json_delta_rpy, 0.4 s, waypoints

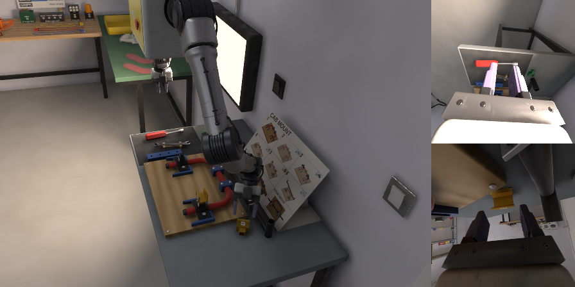R 187 -429 63, -31 -56 -77, 88 -48 0, 60. L 62 320 208, 1 0 -100, 99 -10 1, 26. Base. Camera -266 -1189 993, 31 75 -58, 94 -35 6

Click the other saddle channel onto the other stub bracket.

{"right": {"position": {"x": -15.5, "y": -29.1, "z": -39.2}, "rotation": {"roll": -0.4, "pitch": 0.0, "yaw": 0.1}}, "base": {"forward": 0.0, "left": -0.1, "turn_left": 0.0}}
